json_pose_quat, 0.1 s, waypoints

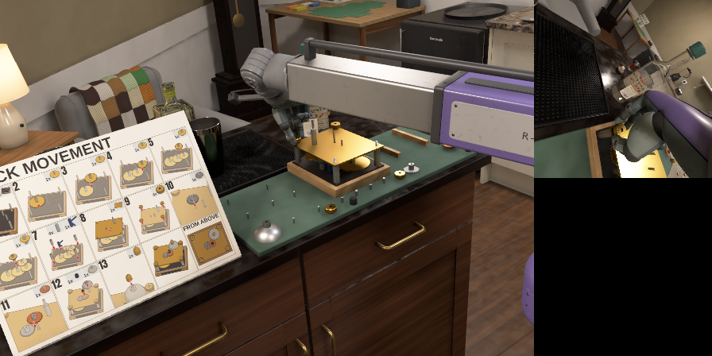R 747 375 102, -10 -17 -98, 88 -48 -1, 17, tips 15 32 121, 25 63 123, 5 64 122, -8 29 71, -16 30 61. Base. Camera -412 626 599, 88 -13 -45, -21 -97 -12
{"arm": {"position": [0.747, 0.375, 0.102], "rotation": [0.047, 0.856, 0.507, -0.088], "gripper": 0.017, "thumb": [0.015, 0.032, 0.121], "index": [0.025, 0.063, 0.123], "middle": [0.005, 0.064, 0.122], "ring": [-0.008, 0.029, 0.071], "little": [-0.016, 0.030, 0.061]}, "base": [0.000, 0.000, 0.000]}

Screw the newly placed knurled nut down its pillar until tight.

{"arm": {"rotation": [0.043, 0.896, 0.433, -0.095], "gripper": 0.002, "thumb": [0.015, 0.039, 0.119], "index": [0.023, 0.060, 0.122], "middle": [0.005, 0.060, 0.121], "ring": [-0.008, 0.028, 0.068]}, "base": [0.000, -0.001, 0.000]}
